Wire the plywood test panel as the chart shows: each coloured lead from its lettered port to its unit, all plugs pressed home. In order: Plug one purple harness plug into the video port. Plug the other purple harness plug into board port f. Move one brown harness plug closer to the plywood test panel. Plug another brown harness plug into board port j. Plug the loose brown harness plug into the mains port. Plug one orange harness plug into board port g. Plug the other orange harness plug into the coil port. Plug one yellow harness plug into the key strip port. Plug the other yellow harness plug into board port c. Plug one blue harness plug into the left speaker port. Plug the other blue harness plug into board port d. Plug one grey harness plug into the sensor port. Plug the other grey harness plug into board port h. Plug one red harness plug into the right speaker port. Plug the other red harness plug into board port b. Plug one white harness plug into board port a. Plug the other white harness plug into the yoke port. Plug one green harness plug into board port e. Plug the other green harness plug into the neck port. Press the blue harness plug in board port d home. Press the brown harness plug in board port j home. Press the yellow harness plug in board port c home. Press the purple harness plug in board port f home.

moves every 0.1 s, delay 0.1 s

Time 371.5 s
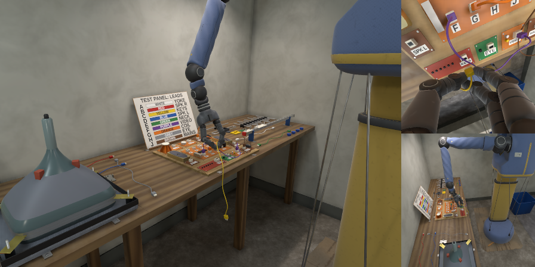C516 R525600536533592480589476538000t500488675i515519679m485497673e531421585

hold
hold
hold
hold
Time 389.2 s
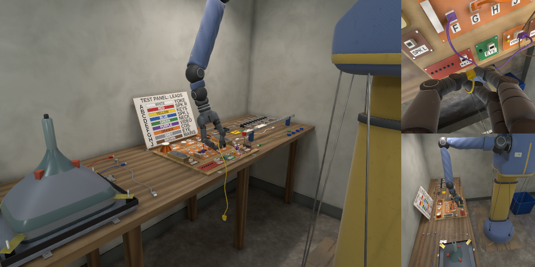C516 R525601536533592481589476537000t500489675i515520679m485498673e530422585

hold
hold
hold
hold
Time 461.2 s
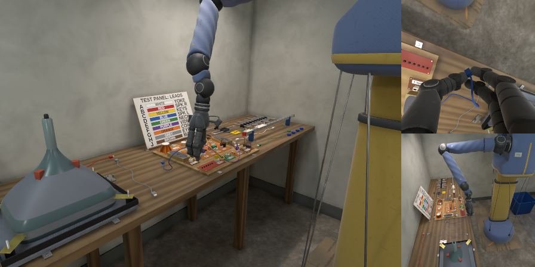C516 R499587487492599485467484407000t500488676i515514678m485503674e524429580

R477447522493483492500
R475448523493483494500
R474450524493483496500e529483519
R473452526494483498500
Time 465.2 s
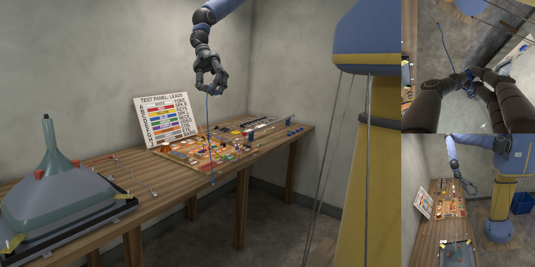C516 R520531476521568430586453481000t500489675i515514678m485499673e567411603

R522555505503490512500e481507493
R520553508505489512500e478505492
R519550516507487511500e477504490
R517545522510485510500t500524487i500476489e478504490
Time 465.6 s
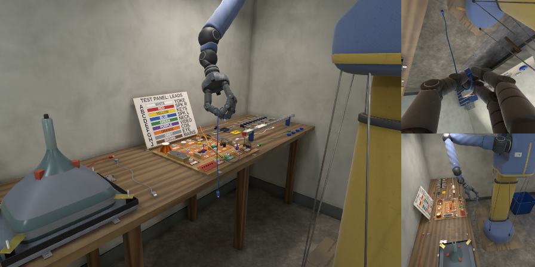C516 R528553480521575437595468494000t500489675i515514678m485499673e558414600

R513540528512484509500e479503490
R509536533514483507500e479504490
R499532536515483505500e478507490
R489528537514485503500
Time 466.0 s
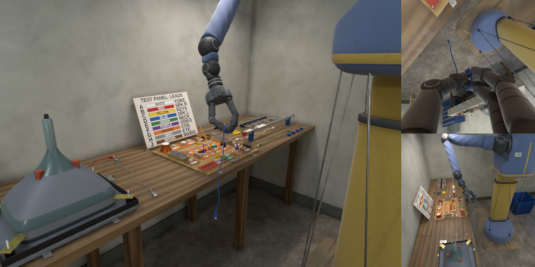C516 R531569494525587457597478512000t500490675i515514679m485499673e549416596

R476524536513487500500
R466522537512489498500
R460520537512491498500
R459519536511492498500
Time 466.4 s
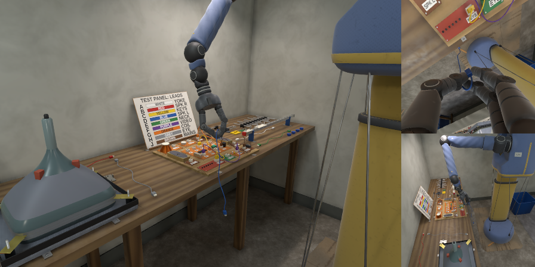C516 R519579511532591476593474524000t500490675i515514679m485499673e538420590

R461521534509494498500
R463523532507496498500
R466526531504497499500
R469528529
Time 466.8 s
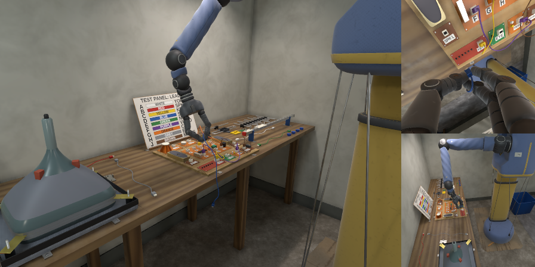C516 R504589525537592486590468528000t500490675i515514679m485499673e527426583

R473527525
R478524520
R484517515
R491510509501500501500
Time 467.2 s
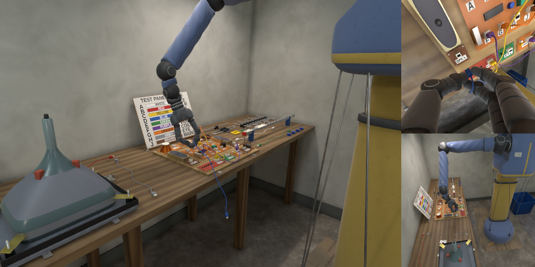C516 R494599534537592486590468529000t500490675i515514679m485499673e521432578

R496504504
hold
hold
hold
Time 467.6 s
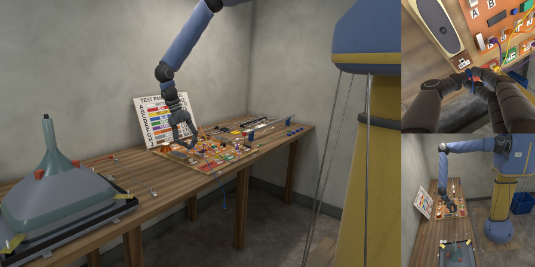C516 R492600535536592487590468528000t500490675i515514679m485499673e521432577

R501500500
hold
hold
hold
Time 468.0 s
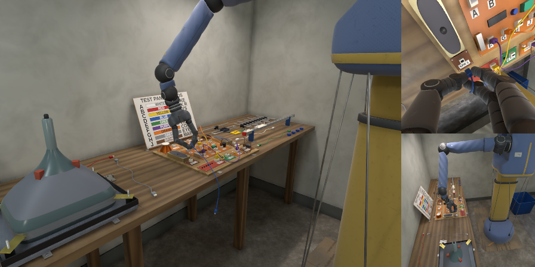C516 R492600535536592487591468528000t500490675i515514679m485499673e521432577

hold
hold
hold
hold
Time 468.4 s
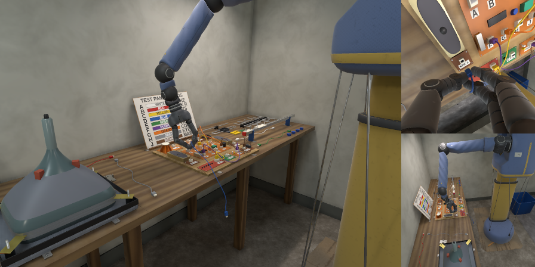C516 R492600535536592487591468528000t500490675i515514679m485499673e521432577

hold
hold
hold
hold
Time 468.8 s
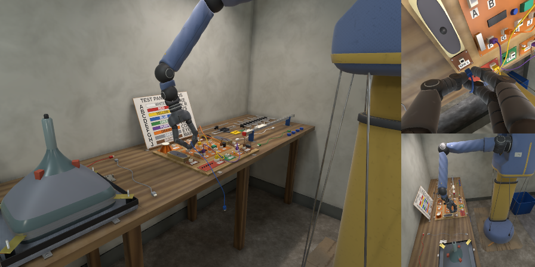C516 R492600535536592487591468528000t500490675i515514679m485499673e521432577

hold
hold
hold
hold
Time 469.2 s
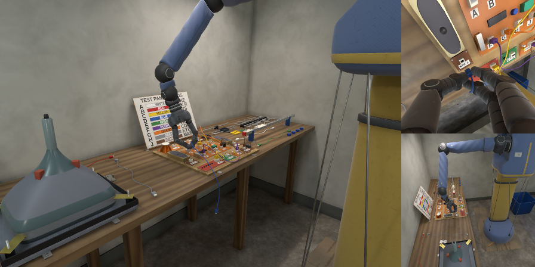C516 R492600535536592487591468528000t500490675i515514679m485499673e521432577

hold
hold
hold
hold
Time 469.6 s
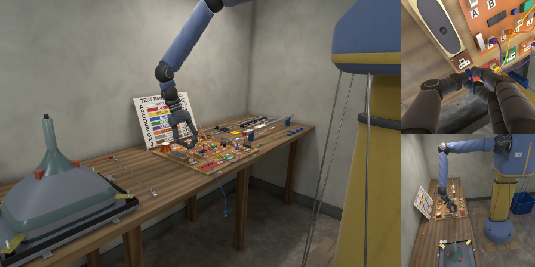C516 R492600535536592487591468528000t500490675i515514679m485499673e521432577

hold
hold
hold
hold
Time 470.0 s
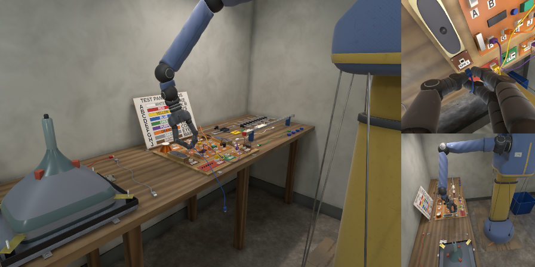C516 R492600535536592487591468528000t500490675i515514679m485499673e521432577

hold
hold
hold
hold
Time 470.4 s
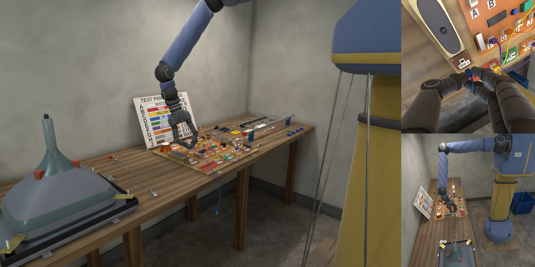C516 R492600535536592487591468528000t500490675i515514679m485499673e521432577

hold
hold
hold
hold
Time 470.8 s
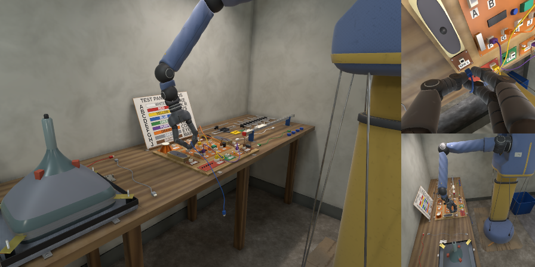C516 R492600535536592487591468528000t500490675i515514679m485499673e521432577

hold
hold
hold
hold
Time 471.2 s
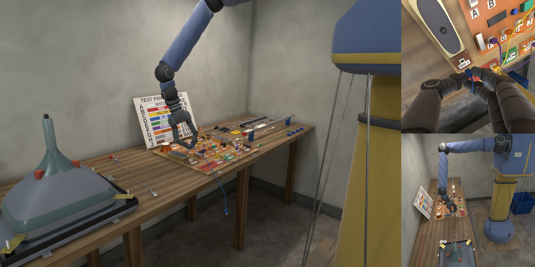C516 R492600535536592487591468528000t500490675i515514679m485499673e521432577

hold
hold
hold
hold
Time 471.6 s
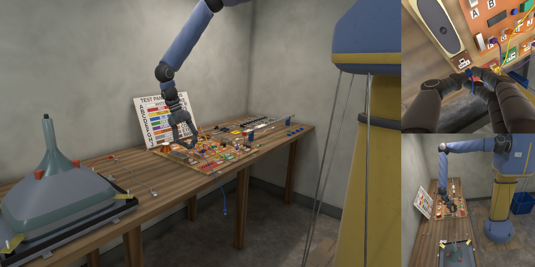C516 R492600535536592487591468528000t500490675i515514679m485499673e521432577

hold
hold
hold
hold
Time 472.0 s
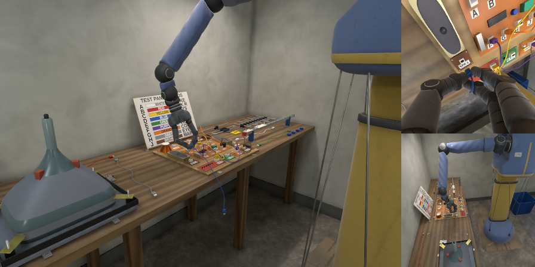C516 R492600535536592487591468528000t500490675i515514679m485499673e521432577

hold
hold
R500507501500501499500
R499515502500502498500
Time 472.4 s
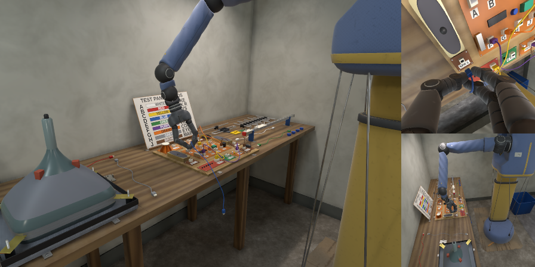C516 R492601535537592487591468528000t500490675i515514679m485499673e520433577

R498521501500502497500
R498522501500502498500
R501517500
R503510500500501500500
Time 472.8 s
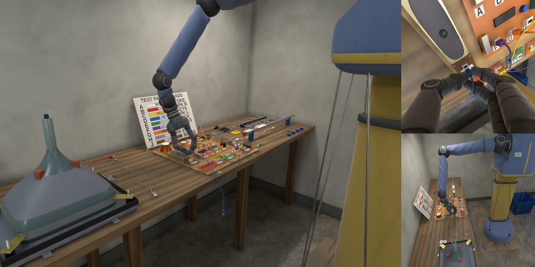C516 R491609536540591486590465526000t500490675i515514679m485499673e516439572

R503504499
hold
hold
R501500500
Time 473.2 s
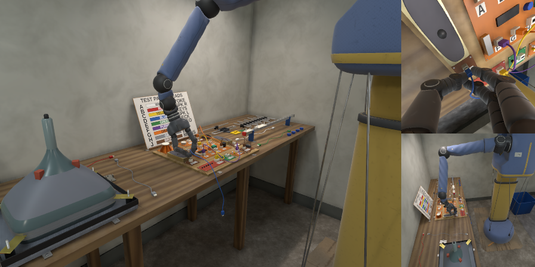C516 R492610535539591485590465525000t500490675i515514679m485499673e515439571

hold
hold
hold
R502501499
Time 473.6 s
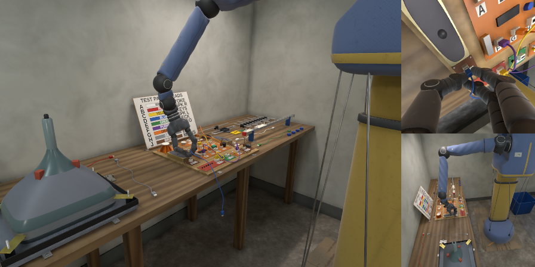C516 R492610535539591485590465525000t500490675i515514679m485499673e515439571

R502503498
R502503498
R502503499
R502503499
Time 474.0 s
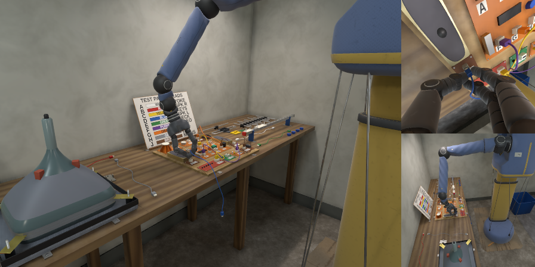C516 R492611535540591485590465525000t500490675i515514679m485499673e515440571

R502503500
R501503500
R501503500
R501500500
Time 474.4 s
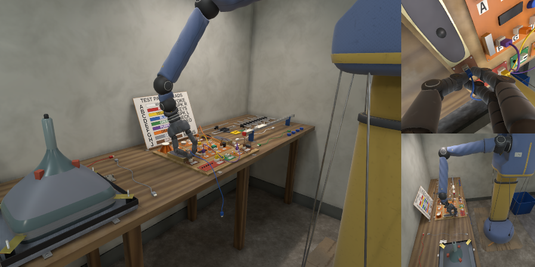C516 R492612535540591485590465525000t500491674i515514678m485500673e514440570

hold
hold
hold
Rt500521488i500474488m500490495
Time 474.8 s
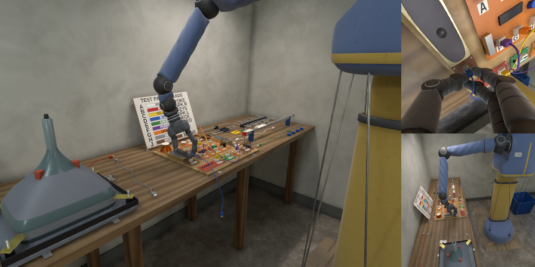C516 R492612535539591485590465525000t500491675i515515679m485500673e514440570

hold
hold
R502502499
R502504499
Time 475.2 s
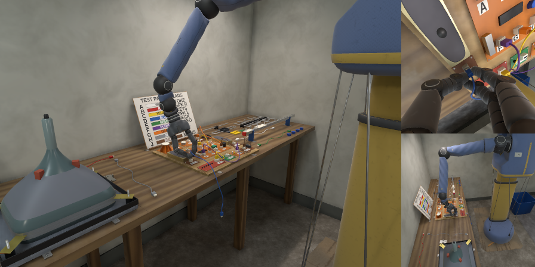C516 R492612535539591485590465525000t500491675i515515679m485500673e514440570

R502505500
R501506500
R502507500
R502508500
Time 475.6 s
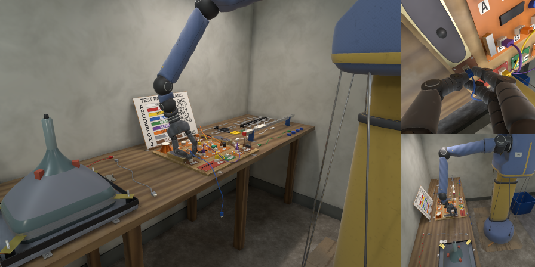C516 R492613535539591485590465525000t500492674i515516679m485500673e514441570

R502509500
R502508500
R502507500t500520490i500471487
Rt500521489i500473488
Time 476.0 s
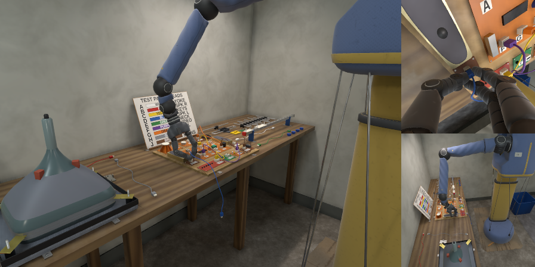C516 R492614535540591486590465525000t500492674i515516679m485500673e513442569

hold
hold
hold
hold
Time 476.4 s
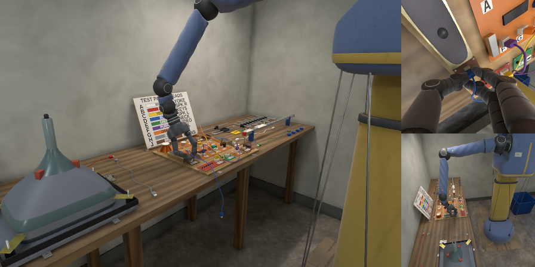C516 R492615535540591486590465525000t500493674i515516679m485501674e513442569

R503503500
R503501500
R503500500
R503498500t500516492i500479492m500492496
Rt500506498i500493498m500497499
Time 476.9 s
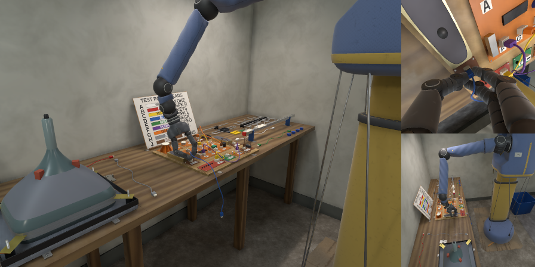C516 R492614535539591486590465525000t500492674i515516680m485500673e514442569

Rt500500499i500501500m500501500
R502499500t500499499i500502499m500502500
Rt500498499i500503499m500504500
Rt500497499i500504499m500505500
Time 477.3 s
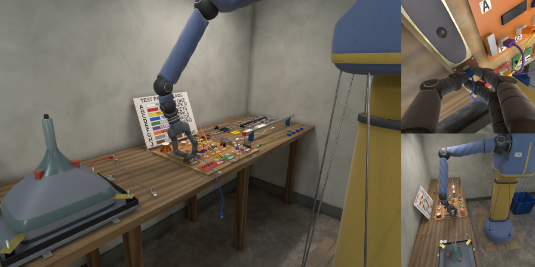C516 R492614535539591485590465525000t500489674i515519679m485502673e514441570

Rt500488501i500509499m500516503
Rt500485502i500505500m500517504
Rt500490502i500502499m500514503
Rt500497501m500508502
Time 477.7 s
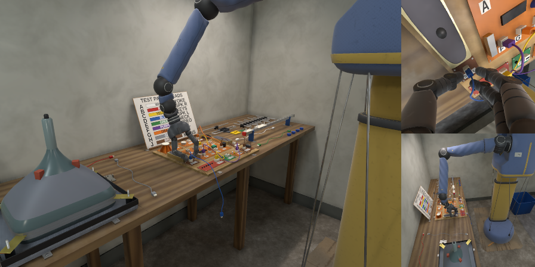C516 R492614535539591485590465525023t500475676i515525679m485518677e514441570

Rm500504501
Ri500499500
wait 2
R500496501m500501500
R498491501
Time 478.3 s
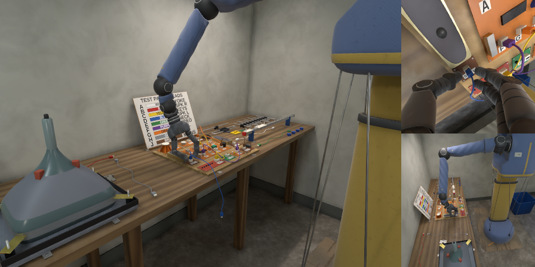C516 R492613535539591485590465525024t500476676i515523678m485522678e514441570

R495482502
R493474502t500497500i500503500m500503500
R494463503
R496456502
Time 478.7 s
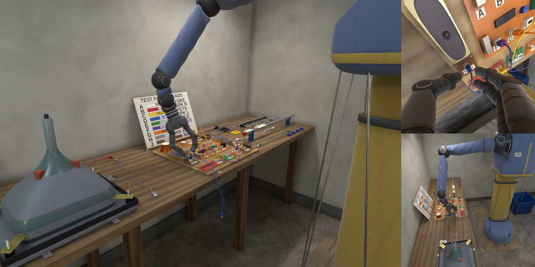C516 R489603536539591485590465525028t500474676i515525678m485525678e518436574

R498450501
R502451499501502499500t500497500i500503500m500503500
R507458496503507499500i500502500
R512468491505512499500
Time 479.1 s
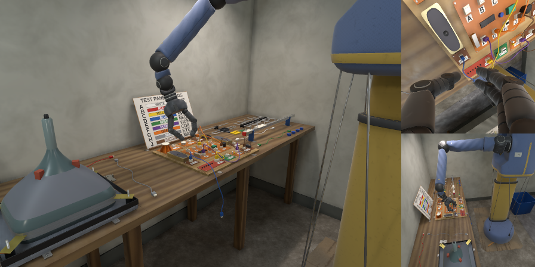C516 R489583535538591485591465520033t500471676i515527678m485527678e526426582

R518481487508518500500
R522492483511524500500
R526499481512528500500e510497508
R527502480512530501500
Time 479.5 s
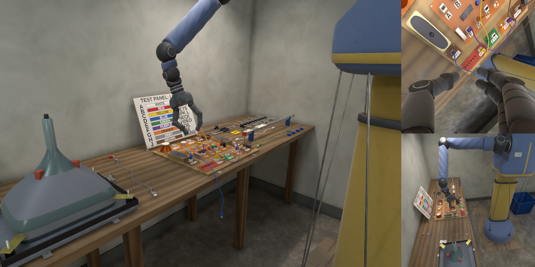C516 R497578529534593488592465485035t500470676i515528678m485528678e532422586

R527503479511531502500
R528503480511531502500
R528503480510531502500
R527503480510531502500
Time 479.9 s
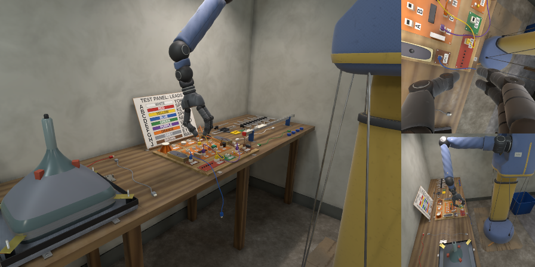C516 R508580521526596490577473442035t500470676i515528678m485528678e535420588

R527504480509532502500
R526506480508532502500
R525509481508532502500e498506500
R524513482508532503500
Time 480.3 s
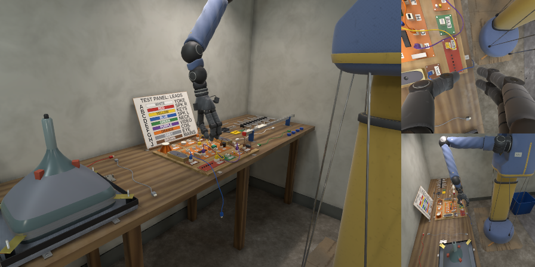C516 R518582513519598493542485411035t500470676i515528678m485528678e535421588

R522517483507532504500
R522521485506532504500
R520522484505533504500
R520522484505533504500
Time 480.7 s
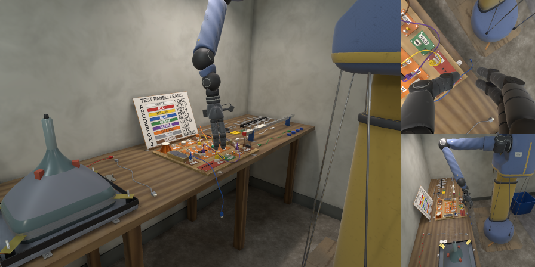C516 R526590506511599496498496400035t500470676i515528678m485528678e529426584

R521522484504533504500
R520523485504532505500
R519524486503531505500
R518526487503528506500
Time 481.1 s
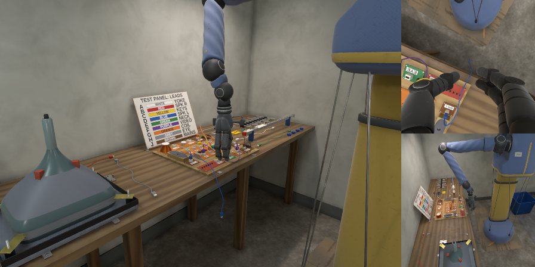C516 R534600499504600499453501412035t500470676i515528678m485528678e520434576

R515531490503522508500
R511536492504516510500
R507542496506509511500
R503547498507504512500e478546463
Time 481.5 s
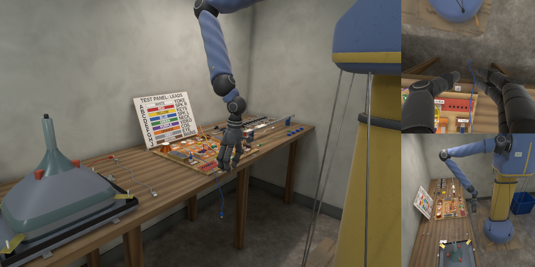C516 R538615497492599506433499426035t500470676i515528678m485528678e511449564

R502549499507500513500e480548460
R501548499507499513500
R502543500507499511500
R502537500506500509500
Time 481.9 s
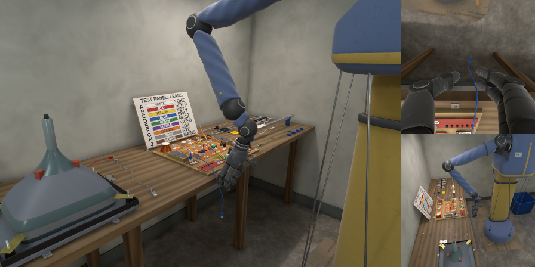C516 R537634497476596516433495426035t500470676i515528678m485528678e504471548

R501526500504500507500
R501517500503500505500e498518484
R501508500e498507491
Re499501498
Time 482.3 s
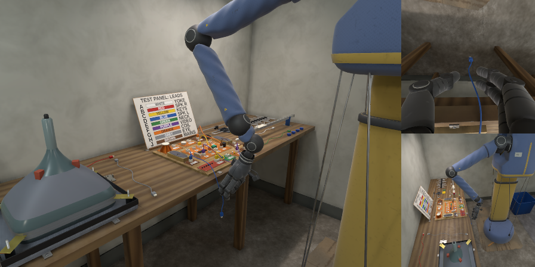C516 R537642497469593520433493426035t500470676i515528678m485528678e503480540

hold
hold
R500503499500503500500
R500506497501507500500t500499500i500501500m500501500
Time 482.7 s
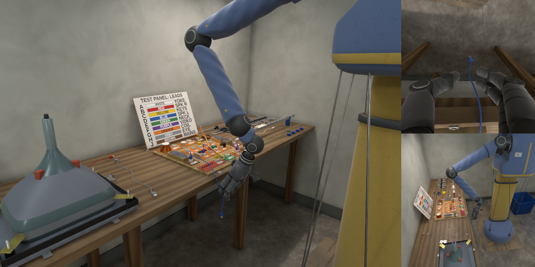C516 R537643497469593520432493427035t500470676i515528678m485528678e504480540

R499510494501513499500
R498514491502519499500
R496518490503525499500e505527482
R496520490504528499500e504529476
